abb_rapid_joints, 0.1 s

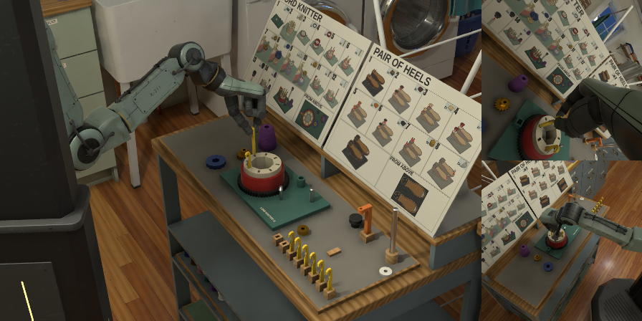R joints 43 6 102 -27 -73 18, 411 -434 175, -18 -18 -97, 40 -91 9, 0, tips 20 48 148, 23 66 150, 8 54 76, -13 52 67. Torso joints 786. Base. Camera -1246 -460 1202, 83 3 -56, 0 -100 -5
MoveAbsJ [43.4,6.4,101.7,-26.9,-72.6,18.4], vmax, fine, tool0;
g_MoveTo 0.0;
Set_thumb [20.2,47.7,147.9];
Set_index [22.7,66.4,149.8];
Set_middle [8.3,53.9,75.7];
Set_ring [-13.3,52.2,67.0];
Set_torso [785.7];
Set_base [0.0,0.0,0.0];

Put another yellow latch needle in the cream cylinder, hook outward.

MoveAbsJ [43.9,6.5,101.6,-25.8,-72.6,17.1], vmax, fine, tool0;
Set_thumb [22.5,56.8,144.9];
Set_index [23.9,57.2,146.7];
Set_middle [8.3,53.0,76.2];
Set_ring [-13.3,52.3,67.1];
